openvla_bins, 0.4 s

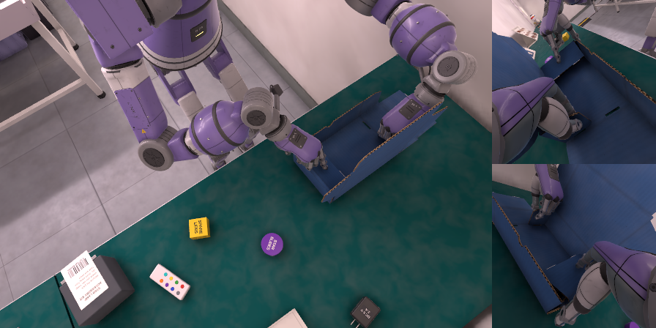R 157 -14 815, 18 41 89, 86 37 -35, 61, tips 15 -4 125, 15 100 126, 6 44 73, -10 40 65. L 381 -82 842, 12 40 91, 82 -56 14, 0, tips 17 -42 122, 17 -53 124, 6 -45 63, -10 -43 56. Base. Camera 830, -10 -38 -92

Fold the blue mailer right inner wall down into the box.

126 137 123 123 107 83 17 129 158 127 129 98 128 128 128 124 128 129 124 128 128 128 128 128 128 0 128 128 128 128 128 128 128 128 128 128 128 128 128 128 128
